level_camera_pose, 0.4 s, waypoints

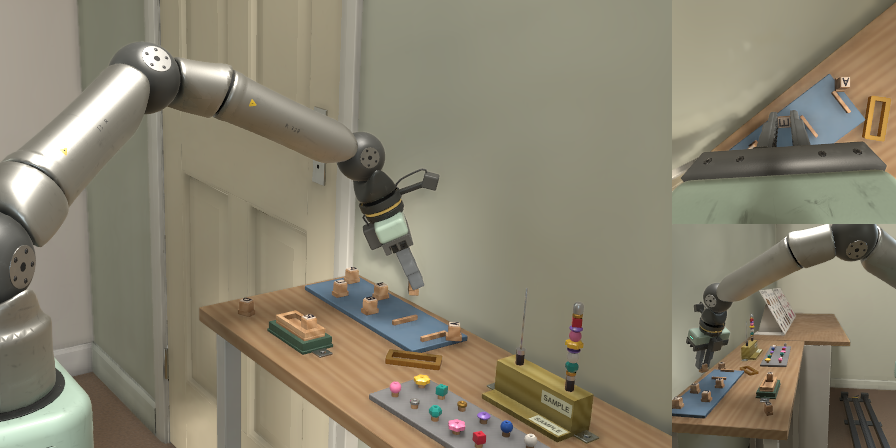R 146 552 1484, 43 90 1, 1 0 -100, 17. Camera 622, 1 30 95, 100 -3 0
R536638621543590501501500400017

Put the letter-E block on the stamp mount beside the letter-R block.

R525634614536590524554500416012
